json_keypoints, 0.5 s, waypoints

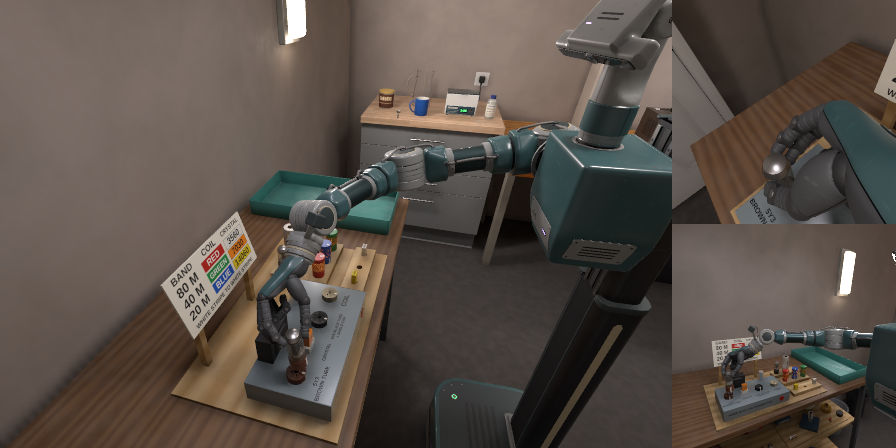R 556 324 170, -44 57 -69, 84 54 -9, 23, tips 15 26 124, 24 65 125, 6 64 125, -10 43 56, -22 41 51. Base. Camera 397 721 668, 17 -83 -54, -98 -20 0
{"arm": {"points": [609.2, 256.0, 252.9, 537.8, 312.5, 171.7, 574.1, 336.1, 167.9], "thumb": [15.0, 26.2, 124.1], "index": [23.9, 65.0, 125.3], "middle": [5.6, 64.4, 124.8], "ring": [-10.5, 43.0, 56.2], "little": [-22.0, 41.4, 51.2]}, "base": [0.0, 0.0, 0.000]}

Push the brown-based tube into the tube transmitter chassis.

{"arm": {"points": [608.5, 256.0, 242.0, 543.3, 316.5, 160.2, 567.2, 332.0, 157.6], "thumb": [15.5, 38.9, 120.7], "index": [22.4, 58.9, 123.6], "middle": [6.1, 58.4, 123.3], "ring": [-10.7, 43.2, 56.1], "little": [-21.6, 41.4, 51.2]}, "base": [-0.1, 0.0, 0.000]}
